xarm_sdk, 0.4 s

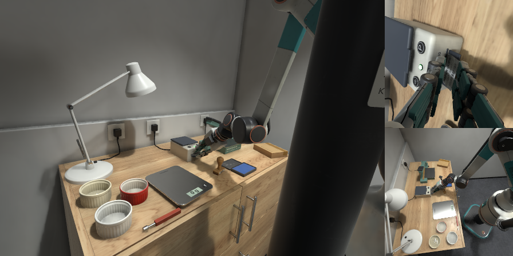R 645 292 61, 50 49 -72, -51 -51 -69, 18. Camera -148 302 385, 97 5 -25, 6 -100 7
arm.set_servo_cartesian([645.2, 291.9, 61.1, -136.0, -0.2, -45.3])
arm.set_gripper_position(128)

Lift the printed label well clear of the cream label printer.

arm.set_servo_cartesian([647.0, 293.0, 65.4, -136.0, -0.2, -45.3])
